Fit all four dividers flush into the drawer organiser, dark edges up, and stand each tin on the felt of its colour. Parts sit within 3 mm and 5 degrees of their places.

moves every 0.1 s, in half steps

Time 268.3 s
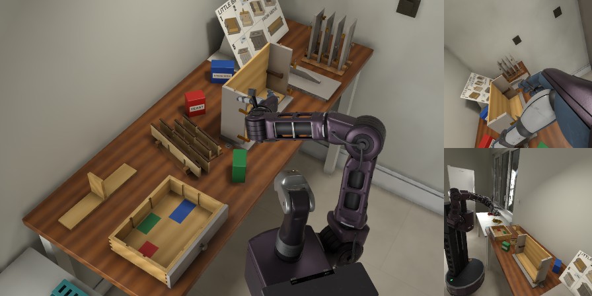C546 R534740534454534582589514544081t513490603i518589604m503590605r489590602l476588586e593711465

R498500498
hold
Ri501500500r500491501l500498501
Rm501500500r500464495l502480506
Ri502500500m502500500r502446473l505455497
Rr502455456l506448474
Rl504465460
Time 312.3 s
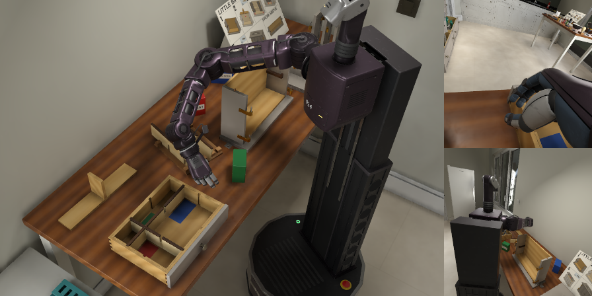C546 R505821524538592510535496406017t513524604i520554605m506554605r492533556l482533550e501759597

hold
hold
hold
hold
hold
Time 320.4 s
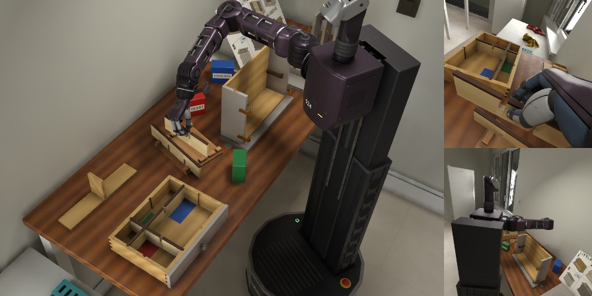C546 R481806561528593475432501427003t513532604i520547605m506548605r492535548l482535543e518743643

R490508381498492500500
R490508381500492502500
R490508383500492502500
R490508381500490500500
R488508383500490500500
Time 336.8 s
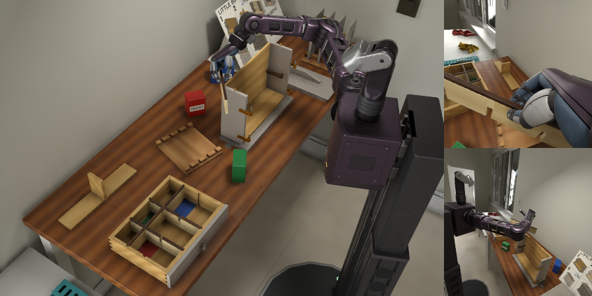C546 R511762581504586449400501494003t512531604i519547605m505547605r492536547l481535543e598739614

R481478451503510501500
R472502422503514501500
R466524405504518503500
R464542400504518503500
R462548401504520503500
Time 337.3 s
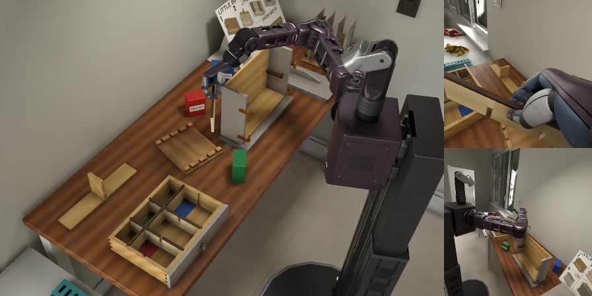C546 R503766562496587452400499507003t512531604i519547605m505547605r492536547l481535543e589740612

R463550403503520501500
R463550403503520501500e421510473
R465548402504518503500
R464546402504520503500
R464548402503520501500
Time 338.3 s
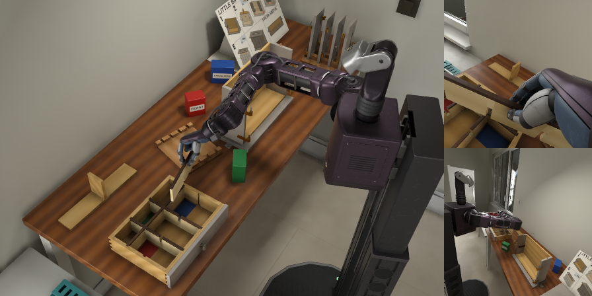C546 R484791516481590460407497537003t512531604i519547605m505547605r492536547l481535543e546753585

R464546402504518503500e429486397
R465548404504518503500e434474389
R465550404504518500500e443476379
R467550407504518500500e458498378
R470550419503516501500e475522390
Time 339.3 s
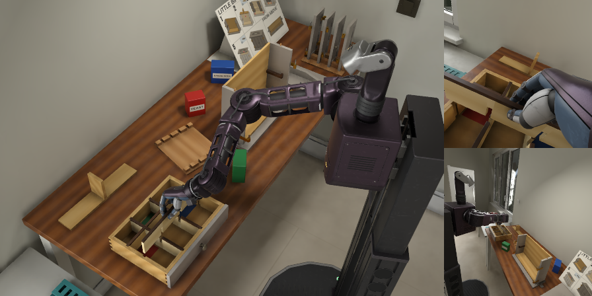C546 R471813483473591470418494557003t512531604i519547605m505547605r492536547l481535543e530756542

R502498499
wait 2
Rm500492496
hold
R503498501
hold
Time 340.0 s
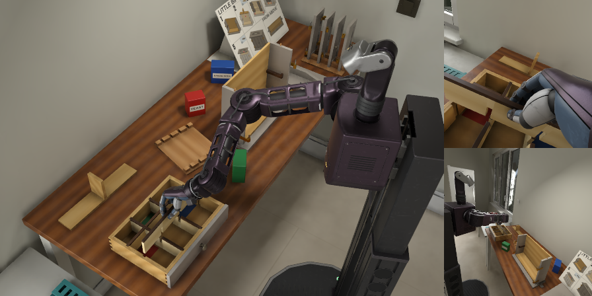C546 R471813483473591469418495557003t512531604i519547605m505547605r492536547l481535543e530757543

R503498501
hold
hold
hold
R502504499503502501500
R503510501503504501500
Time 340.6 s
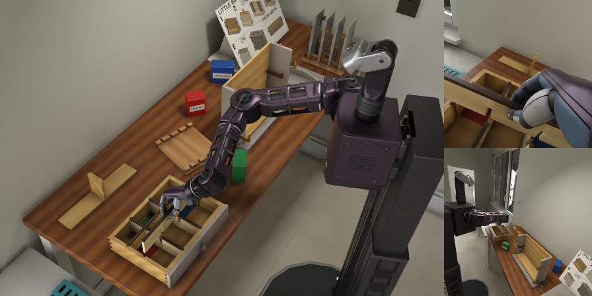C546 R471813483472591470418494557003t512531604i519547605m505547605r492536547l481535543e530757543

R503516501
R502516499502504499500
R504512498
R504510498
R502510499501500502500
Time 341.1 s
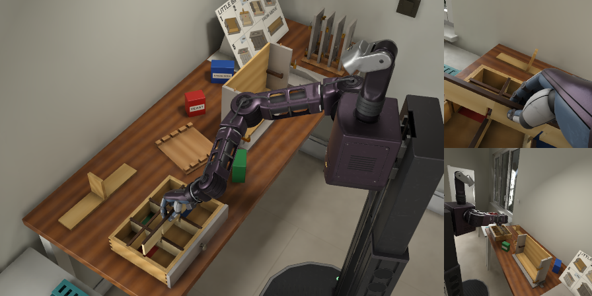C546 R471817483472592472420494559003t512531604i519547605m505547605r492536547l481535543e530759541

R502510499
R502510499
R502510499
R502510499
R502510499
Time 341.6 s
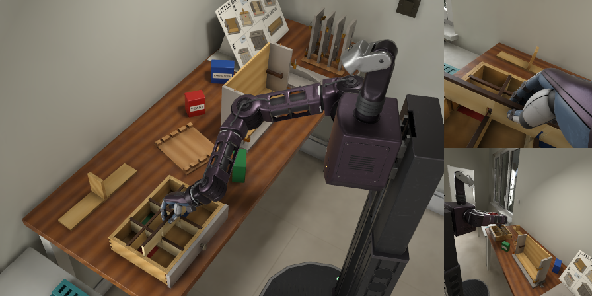C546 R471820483471592472420493559003t512531604i519547605m505547605r492536547l481535543e531761540

R502506499
hold
hold
R503500496
R501504497
R501516497t502513496
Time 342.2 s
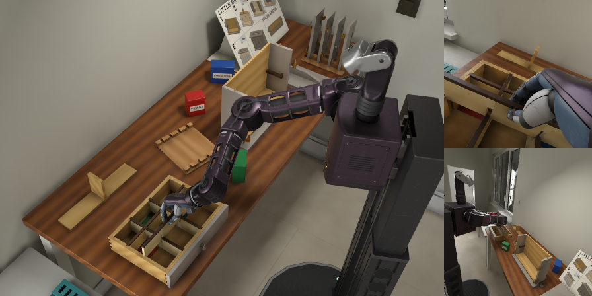C546 R471822483471592472420493559003t512531604i519547605m505547605r492536547l481535543e531762540

R502526499e510530498
R504526498e513536498
R503518501500500500500e509528500
R502514499e506518499
R502516499e508520498
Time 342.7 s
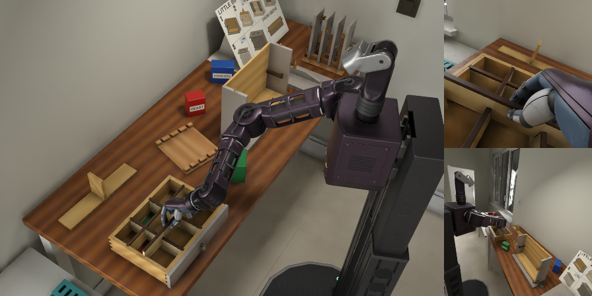C546 R471827483472592472420493559004t512531604i519547605m505547605r492536547l481535543e533769539

R502524499e513530494
R502532499e516536492
R502528499e516534492
R502518499e511524495
R502508499
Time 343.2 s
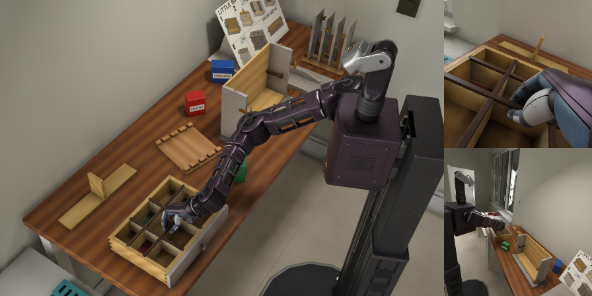C546 R471833483472592472420493559004t512531604i519547605m505547605r492536547l481535543e536776538

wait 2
Rt502510497i500496499m499493497
Rt501504499i500499500m500498499
Rt500499500i500501500m500501500
Rt500497500i500503500m500503500
Rt500495500i500505500m500505500
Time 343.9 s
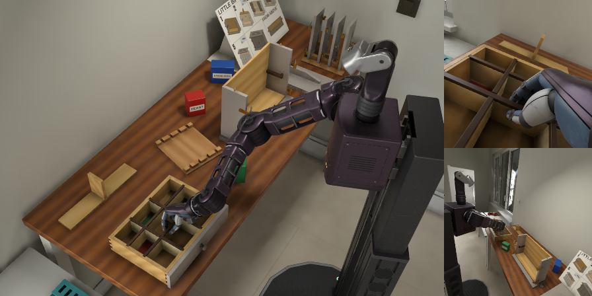C546 R471834483472592472420493559007t513529605i520548605m505549606r492536547l481535543e537776538

Rt500483499i500516499m500517499r500499503l501498502
Rt500474500i499521501m500523500l501497503
Rt500478500i500521500r500498506l500499503
Rt500487500i500514500m500513500r500499503l500499503
hold
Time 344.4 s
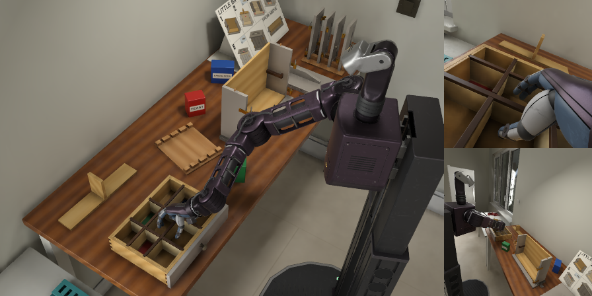C546 R471834483472592472420493559056t512504605i520572606m505572606r492534552l482533546e537776538

Rr500500502l500500503
hold
Ri500501500m500501500l500500502
Rr500500502
R502496499e504508500
R502494499l501500501
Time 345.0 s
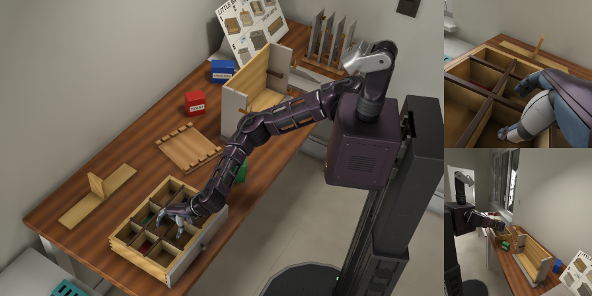C546 R471834483472592472420493559060t512503605i520576605m505576605r492534554l482533549e537777538

R502490499
R501482497
R503470501
R513452514500496500500
R528438531500492500500
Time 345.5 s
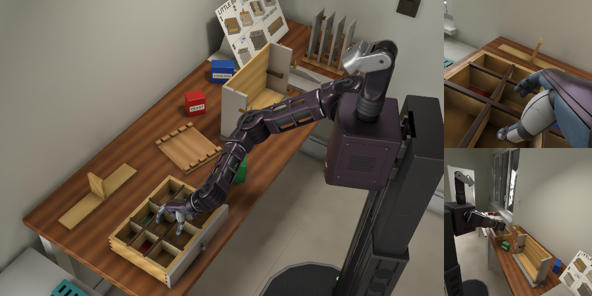C546 R472828484472592472419493558060t512503605i520576605m505576605r492534555l483533550e536775541

R546442556499488498500e502472597
R560456576499482498500e515476617
R571472590500480496500e530478629
R576478595500478496500e545480627
R578482596500478496500e557476626
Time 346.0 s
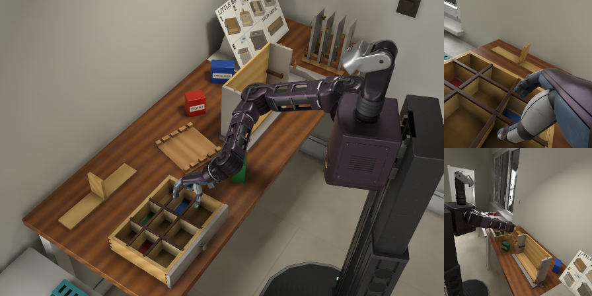C546 R486817503478592468412495546060t513503605i520576605m505576605r492534555l483533550e541769569

R578484594501478497500e565468619
R578486594501478497500
R578484594500478496500
R577484592500476496500
R577484592500476496500
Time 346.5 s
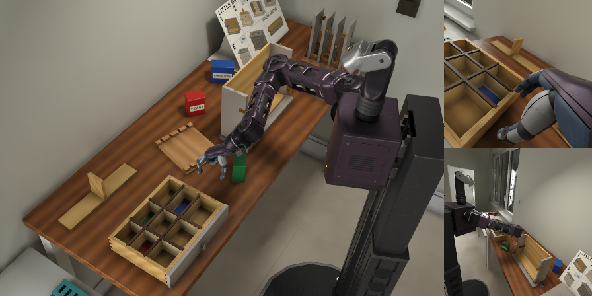C546 R503813524485592465405497531060t513503605i520576605m505576605r492534555l483533550e561761597

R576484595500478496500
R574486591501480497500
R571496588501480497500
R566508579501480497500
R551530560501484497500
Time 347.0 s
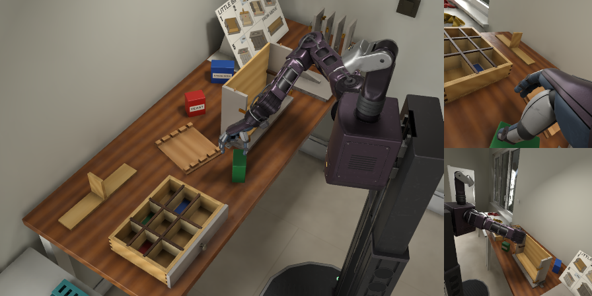C546 R522811547494593463401499512060t513503605i520576605m505576605r492534555l483533550e591751612

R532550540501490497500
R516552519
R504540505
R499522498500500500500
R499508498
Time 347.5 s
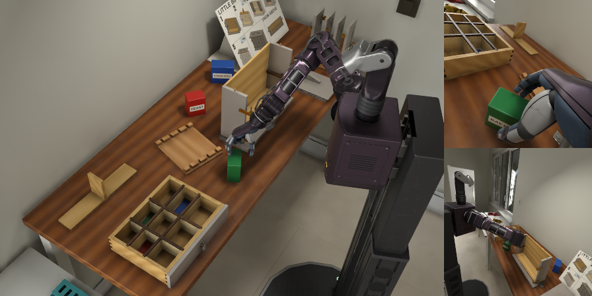C546 R528821555498593463400500506060t513503605i520576605m505576605r492534555l483533550e596752613

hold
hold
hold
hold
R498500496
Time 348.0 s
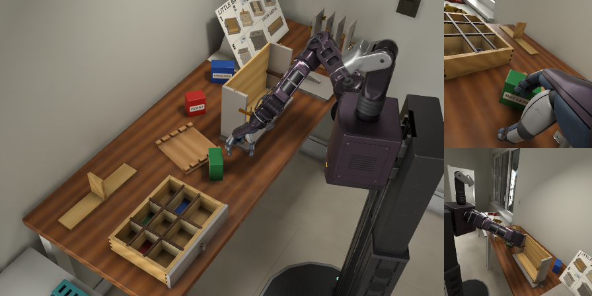C546 R528821555497593463400500506060t513503605i520576605m505576605r492534555l483533550e596752613

hold
hold
R499500498
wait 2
R490500498500498500500
R475500499500496500500
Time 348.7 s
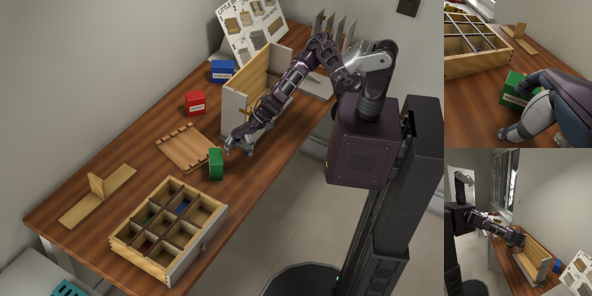C546 R527822555498593463400500506060t513503605i520576605m505576605r492534555l483533550e595752612

R453500500500492500500
R435500502500488500500
R424500503500486500500e437488488
R424500503500486500500e431480484
R441498501500490500500e444484484
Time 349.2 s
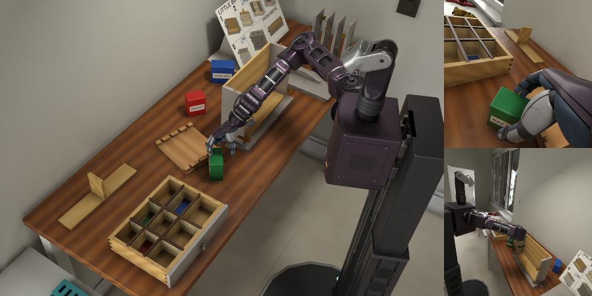C546 R510822556502593462400500495060t513503605i520576605m505576605r492534555l483533550e582751610

R462498500500494500500
R484498499
hold
hold
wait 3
R504500498
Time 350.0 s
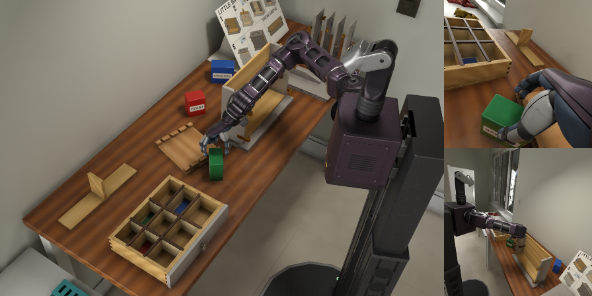C546 R507822556503593462400500493060t513503605i520576605m505576605r492534555l483533550e577749608

hold
hold
hold
R501506497
R501514497
R501528497502500499500
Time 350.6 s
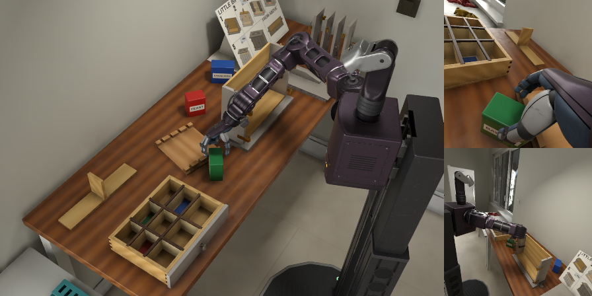C546 R507823556503593462400500493060t513503605i520576605m505576605r492534555l483533550e577750608

R501534497
R500536500
R498530505
hold
hold
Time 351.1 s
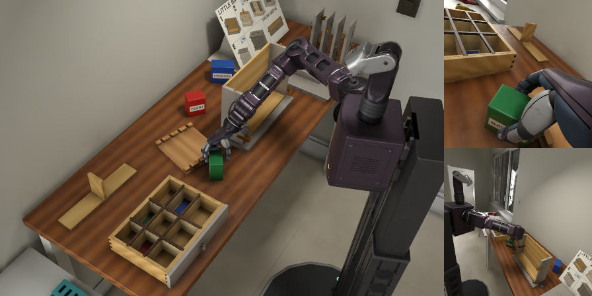C546 R508829555503593463400500493060t513503605i520576605m505576605r492534555l483533550e576754607

hold
R495498504500500500500
R498486501
R497472504
R493462508
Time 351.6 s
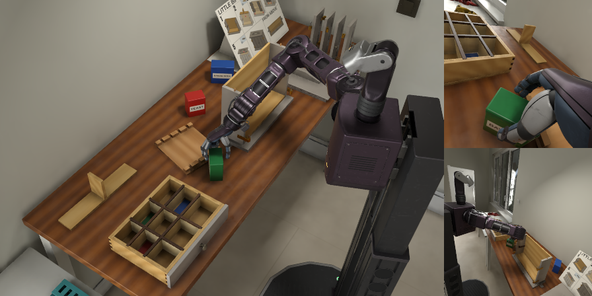C546 R508825556502593463400500493060t513503605i520576605m505576605r492534555l483533550e577753608

R495472504
R497480499
R501488497
R501494497
hold
hold
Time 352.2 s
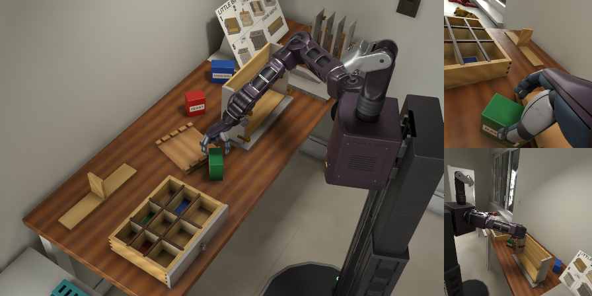C546 R507821556503593463400500493060t513503605i520576605m505576605r492534555l483533550e578750608

R501502497504500500500
R502504495509500500500
R501506493518500500500
R501508493525502501500
R501520493525502501500
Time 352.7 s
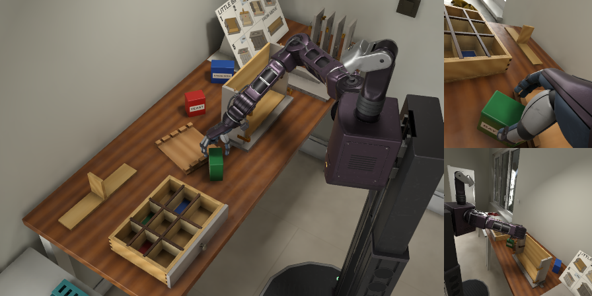C546 R507823556502596473400500493060t513503605i520576605m505576605r492534555l483533550e577751608

R500530496521500501500
R501532497512500501500
R501530497
R501518497e494504496
R501508497
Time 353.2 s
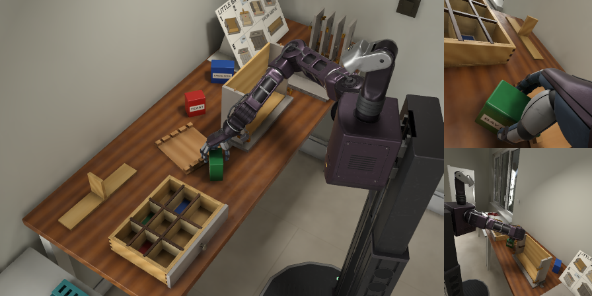C546 R507830556501598482400500494060t513503605i520576605m505576605r492534555l483533550e574756606

hold
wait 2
Rt500505500i500496500m500495500
hold
Ri500496500m500495500
Rt500504500i500495500m500495500
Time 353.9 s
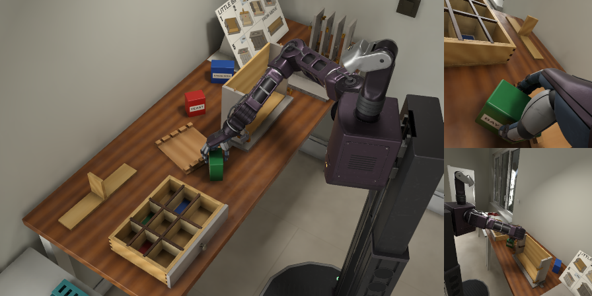C546 R507830556501598482400500494052t513507605i520572605m505571605r492534555l483533550e574755606

Rt500504500i500495500m500495500
Rt500504500i500495500m500495500
Rt500504500i500495500m500499500
Rt500499500i500495500m500501500
Rt500505500i500498500m500497499
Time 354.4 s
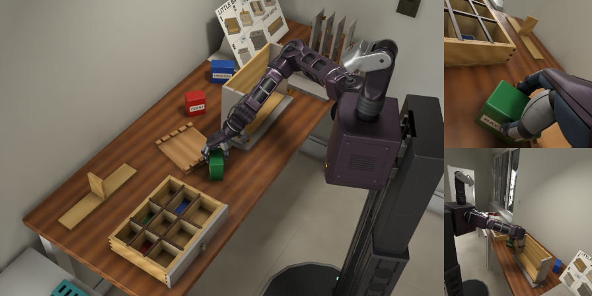C546 R507830556501598482400500494045t513510605i520567606m505568606r492534555l483533550e574755606

Rt501511499i499496500m500494499r500500498l500500498
Rt501517498i499494499m500491498
Rr500500497
R501494497t501517497i500492498m500491498l500500498
R501482497i500492499r500500498
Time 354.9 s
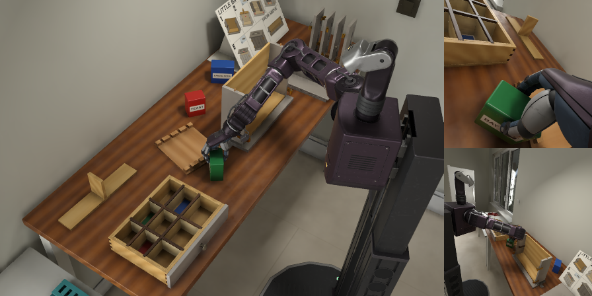C546 R507830556501598482400500494043t513511605i520566605m505566605r492534553l482533548e574755606

R501460497r500500498l501500498
R501436497r500500498l501501498
R497418495500502500500
R493410490499504498500t501516498i499492499r499500498l500500498
R479420475500508500500
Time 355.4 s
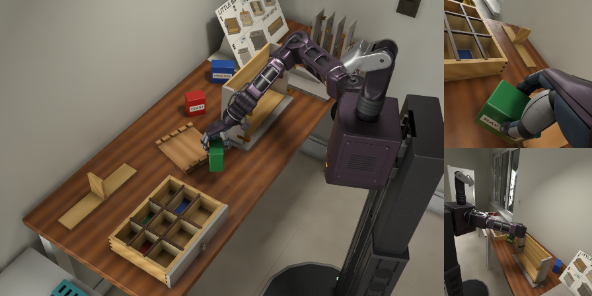C546 R507815555501598482400500495042t513511604i520566605m506566605r492534550l483534545e576748608

R457440452500514500500r500500498l500500498e447478477
R437464432500520500500
R425480421500524500500
R422492415500526500500
R421496413500528500500r499501499l500501500
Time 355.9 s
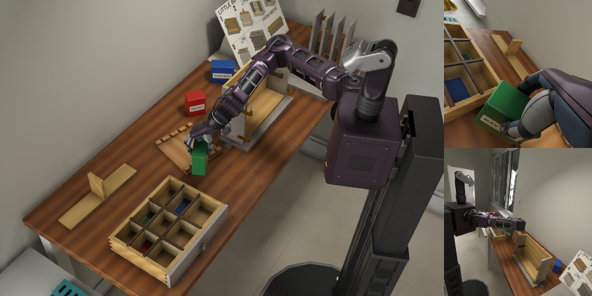C546 R491806540499598482401501512042t513511605i520566605m506566605r492534548l482534543e557747597

R422498415501528502500e411512410
R421498413501528502500e414504399
R422498415501528502500
R421498413501528502500
R424498414501526502500r500501499
